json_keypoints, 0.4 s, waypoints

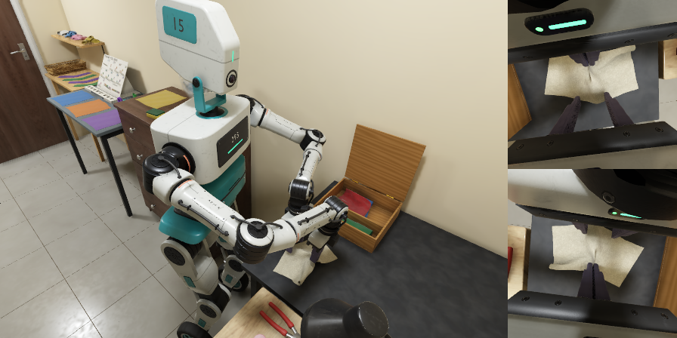R 463 -23 41, -12 3 -99, 31 95 -1, 2. L 378 10 38, 2 -1 -100, -31 -95 0, 58. Base. Camera 546 -701 883, -35 74 -58, 90 43 0
{"right": {"points": [477.6, -26.6, 159.8, 459.3, -33.3, 40.9, 466.2, -12.4, 40.7]}, "left": {"points": [375.9, 10.9, 158.3, 365.8, -27.2, 38.5, 389.8, 46.7, 38.2]}, "base": [0.0, 0.0, 0.000]}

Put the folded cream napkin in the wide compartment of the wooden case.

{"right": {"points": [477.5, -26.6, 159.5, 459.6, -32.3, 40.6, 465.8, -13.3, 40.4]}, "left": {"points": [377.4, 11.9, 134.5, 367.3, -26.1, 14.6, 391.3, 47.8, 14.4]}}
